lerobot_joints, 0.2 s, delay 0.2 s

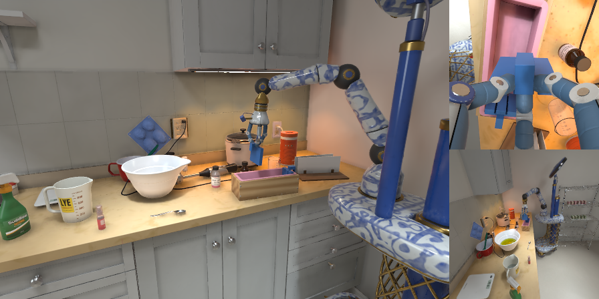R joints -32 24 23 80 -10 72 80, 406 380 239, 6 7 -100, 91 -42 3, 10, tips 0 -16 146, 13 9 146, -6 4 145. Torso joints 581. Base. Camera -538 938 497, 89 -38 -25, -39 -92 -1
{"j1.pos": -31.7, "j2.pos": 24.4, "j3.pos": 22.7, "j4.pos": 79.9, "j5.pos": -10.1, "j6.pos": 72.2, "j7.pos": 79.6, "grip.pos": 7, "thumb_x.pos": 0.0, "thumb_y.pos": -16.3, "thumb_z.pos": 145.7, "index_x.pos": 13.0, "index_y.pos": 8.7, "index_z.pos": 146.1, "middle_x.pos": -5.9, "middle_y.pos": 3.8, "middle_z.pos": 145.1, "t1.pos": 581.2, "forward.pos": 0.0, "left.pos": 0.0, "turn_left.pos": 0.0}

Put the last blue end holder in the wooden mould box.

{"j1.pos": -39.9, "j2.pos": 35.5, "j3.pos": 20.7, "j4.pos": 65.5, "j5.pos": -11.9, "j6.pos": 78.4, "j7.pos": 90.4, "grip.pos": 0, "thumb_x.pos": 0.0, "thumb_y.pos": -1.6, "thumb_z.pos": 138.0, "index_x.pos": -5.0, "index_y.pos": -5.2, "index_z.pos": 134.0, "middle_x.pos": 9.1, "middle_y.pos": -4.3, "middle_z.pos": 135.1, "t1.pos": 581.2, "forward.pos": 0.1, "left.pos": 0.0, "turn_left.pos": 0.0}
